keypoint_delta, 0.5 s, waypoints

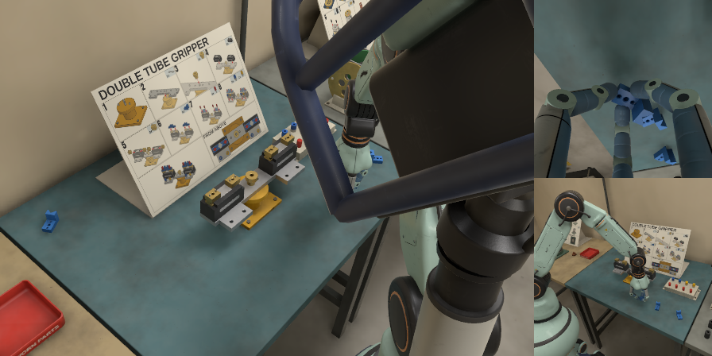R 242 836 857, 0 100 0, -2 0 100, 18, tips 0 -15 145, 16 8 146, -16 8 146. Base. Camera 889, 6 69 72, 100 -8 0

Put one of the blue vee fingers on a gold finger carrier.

R391410523490501516512501482t500503499i493497497m507497497 B500500500
